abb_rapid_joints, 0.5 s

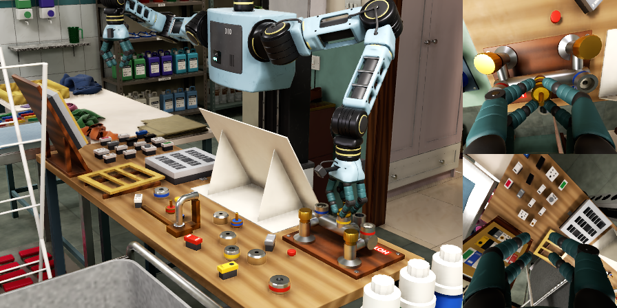R joints 142 100 -117 125 -82 114 74, 319 -398 356, 0 0 -100, -71 71 0, 27, tips 19 -22 131, 19 22 131, -19 22 131, -19 -22 131. L joints 62 133 -110 114 -87 45 -117, 103 569 108, 0 0 -100, -6 -100 0, 9, tips 21 11 129, 19 -14 130, -19 -9 129, -19 13 130. Torso joints 844. Base. Camera 1011 1592 684, -47 -83 -31, -87 50 -1
T_ROB_R: MoveAbsJ [142.1,99.9,-117.4,125.4,-81.9,114.4,74.2], vmax, fine, tool0;
T_ROB_R: g_MoveTo 27.2;
T_ROB_R: Set_thumb [18.6,-21.7,131.2];
T_ROB_R: Set_index [18.6,21.7,131.3];
T_ROB_R: Set_middle [-18.6,21.7,131.3];
T_ROB_R: Set_ring [-18.6,-21.8,131.3];
T_ROB_L: MoveAbsJ [61.7,133.2,-110.4,114.3,-87.5,44.8,-116.7], vmax, fine, tool0;
T_ROB_L: g_MoveTo 9.1;
T_ROB_L: Set_thumb [20.9,11.0,128.9];
T_ROB_L: Set_index [18.6,-14.3,129.7];
T_ROB_L: Set_middle [-18.6,-9.2,128.5];
T_ROB_L: Set_ring [-18.6,13.2,129.6];
Set_torso [844.4];
Set_base [0.0,0.0,0.0];

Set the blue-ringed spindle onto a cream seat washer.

T_ROB_R: Set_thumb [18.6,-21.9,131.3];
T_ROB_R: Set_index [18.6,21.7,131.4];
T_ROB_R: Set_middle [-18.6,21.7,131.4];
T_ROB_R: Set_ring [-18.6,-21.7,131.4];
T_ROB_L: MoveAbsJ [61.6,133.1,-110.0,114.6,-87.4,45.1,-116.8], vmax, fine, tool0;
T_ROB_L: g_MoveTo 36.6;
T_ROB_L: Set_thumb [18.3,26.6,131.1];
T_ROB_L: Set_index [18.6,-26.1,131.0];
T_ROB_L: Set_middle [-18.6,-26.2,130.8];
T_ROB_L: Set_ring [-18.6,27.2,131.1];
Set_base [-0.2,-0.1,0.0];
